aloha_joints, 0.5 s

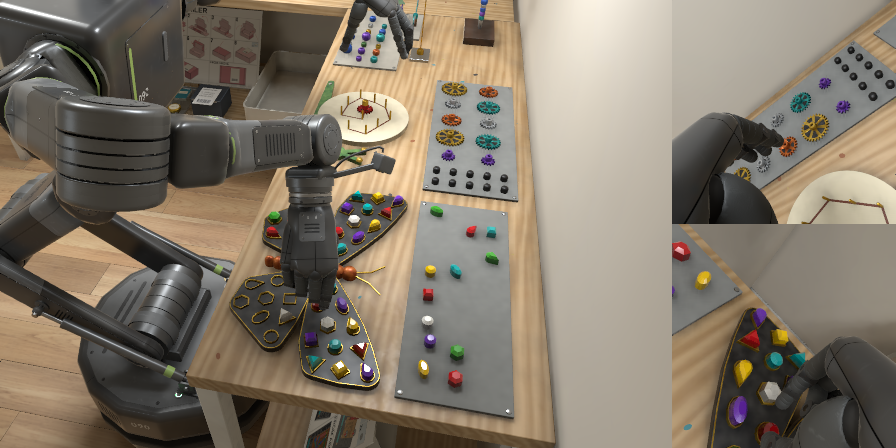R joints 123 39 -128 115 -102 94 -31, 459 -271 829, 0 0 -100, 23 -97 0, 11, tips 15 29 124, 15 65 126, 6 44 73, -10 41 65, -21 39 59. L joints 85 60 -53 130 66 -98 60, 448 231 961, 0 0 -100, -100 0 0, 96, tips 15 12 123, 21 -106 124, 4 -106 125, -13 -107 122, -28 -104 102. Torso joints 191. Base. Camera 583 -776 1467, -15 71 -69, 98 20 0
[1.477, 1.040, -0.920, 2.262, 1.156, -1.705, 1.052, 1.00, 0.015, 0.012, 0.123, 0.021, -0.106, 0.124, 0.004, -0.106, 0.125, -0.013, -0.107, 0.122, -0.028, -0.104, 0.102, 2.149, 0.673, -2.241, 2.015, -1.773, 1.635, -0.538, 0.12, 0.015, 0.029, 0.124, 0.015, 0.065, 0.126, 0.006, 0.044, 0.073, -0.010, 0.041, 0.065, -0.021, 0.039, 0.059, 0.191, 0.000, 0.000, 0.000]

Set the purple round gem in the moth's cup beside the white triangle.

[1.481, 1.040, -0.918, 2.262, 1.160, -1.708, 1.052, 1.00, 0.015, 0.012, 0.123, 0.021, -0.106, 0.124, 0.004, -0.106, 0.125, -0.013, -0.107, 0.122, -0.028, -0.104, 0.102, 2.105, 0.693, -2.208, 1.754, -1.953, 1.415, -1.072, 0.11, 0.015, 0.028, 0.124, 0.015, 0.065, 0.126, 0.006, 0.043, 0.074, -0.010, 0.041, 0.065, -0.021, 0.039, 0.059, 0.190, 0.000, 0.000, 0.000]
